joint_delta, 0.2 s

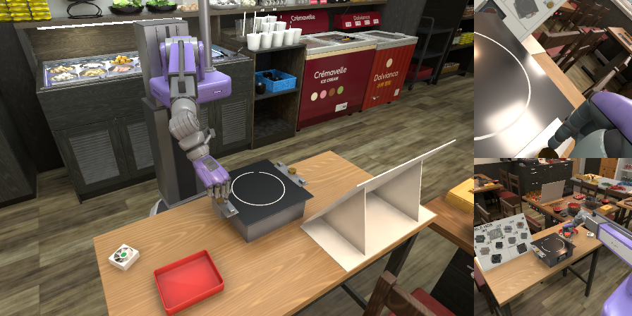R joints 25 84 128 27 -58 -48, 698 -214 116, -2 1 -100, 97 24 -2, 15, tips 15 23 121, 15 72 123, 7 34 78, -8 29 72, -17 31 63. Torso joints 706. Base. Camera 1265 -534 668, -70 47 -54, 56 83 0

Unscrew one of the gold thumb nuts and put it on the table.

R450496468265611929501t500500500i500500500m499501506r500501503l500502506 B500500500
